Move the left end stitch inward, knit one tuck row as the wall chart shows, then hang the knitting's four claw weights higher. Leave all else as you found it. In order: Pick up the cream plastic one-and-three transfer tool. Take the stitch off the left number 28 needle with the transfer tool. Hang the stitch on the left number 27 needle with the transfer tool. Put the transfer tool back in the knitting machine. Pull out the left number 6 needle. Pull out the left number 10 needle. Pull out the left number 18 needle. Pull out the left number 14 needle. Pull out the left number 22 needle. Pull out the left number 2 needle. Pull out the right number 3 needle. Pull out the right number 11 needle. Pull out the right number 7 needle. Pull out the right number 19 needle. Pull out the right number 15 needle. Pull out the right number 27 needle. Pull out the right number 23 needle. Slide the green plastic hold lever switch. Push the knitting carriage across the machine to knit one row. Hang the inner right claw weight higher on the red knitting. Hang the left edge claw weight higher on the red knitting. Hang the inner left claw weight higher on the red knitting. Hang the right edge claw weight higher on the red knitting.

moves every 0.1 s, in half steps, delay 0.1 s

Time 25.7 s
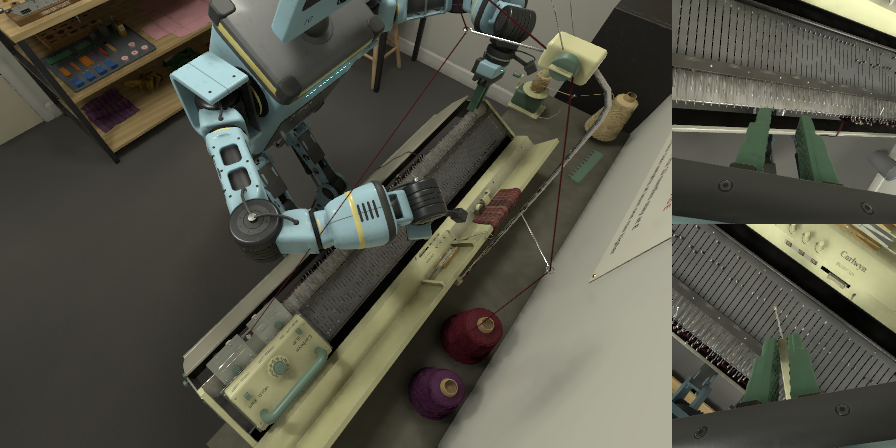C561 R550692356511593534511533406010e468646326 L599677441483595473438468428025e599646530

R480516427506474476500 L455524413504498489500e522498411
R482518429505474478500e464516491 L453524411504498489500
R483516430503474476500 L453526411505500488500
R482516429505474475500 L455526413505500488500
R480516427505474475500 L453526411504498489500
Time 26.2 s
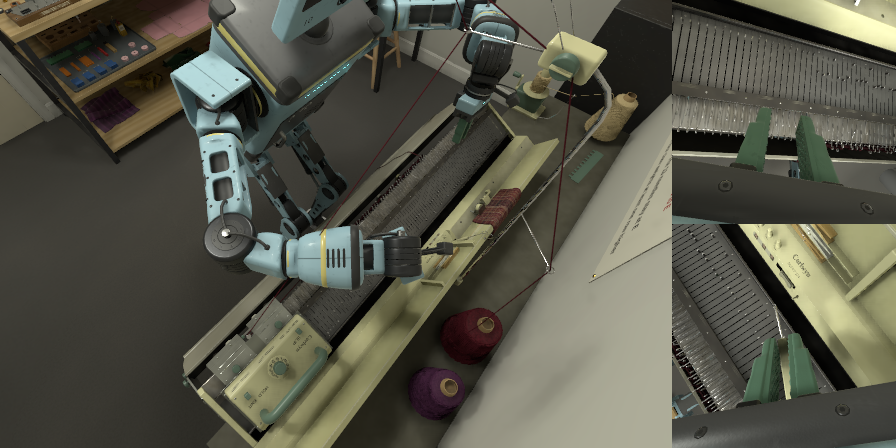C561 R545697336522588542541531414010e456652323 L587684418492597477436478426025e605646505

R480516430505474475500 L453524411502498487500
R482516432503474476500 L455526413502500487500e480494393
R483514436503476479500 L455524410504500489500
R485514445503478482500 L455524410504500489500
R488520461501484486500 L455526413505498488500
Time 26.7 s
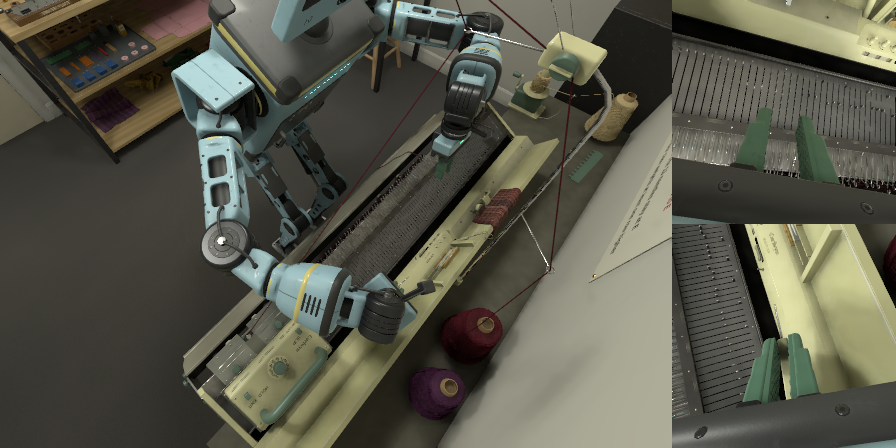C561 R539701317530579553566523428010e455658324 L574691393503598482435488425025e600646475

R490528479501490492500 L455524413505498488500
R492532491 L457522418504500489500e445496410
R494534500 L462520427502500490500
R497526505500500500500 L475514448501500492500
R498518504 L484508469
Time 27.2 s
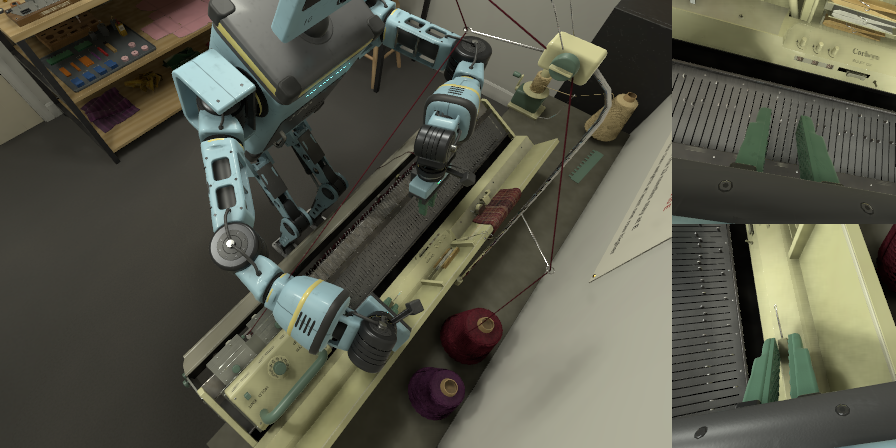C561 R536708312530577557573519435011e457661325 L562698370514598486435498424025e586646448

L494502487
hold
L500500500
hold
R500500500500500500516 L502502499
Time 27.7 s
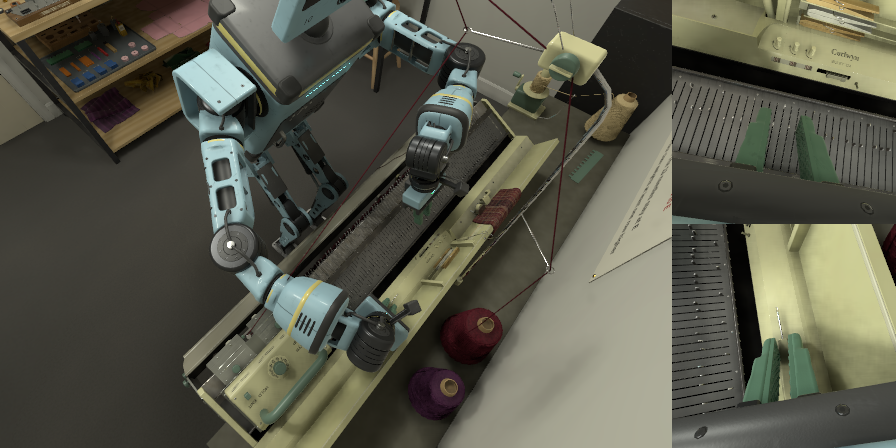C561 R536711312530577557573519435010e456662325 L560699366515598486435500424025e583647444

L505512496
L506524495500502500500
L506536492
R500498500 L506542492498502501500
R502488499 L500534497
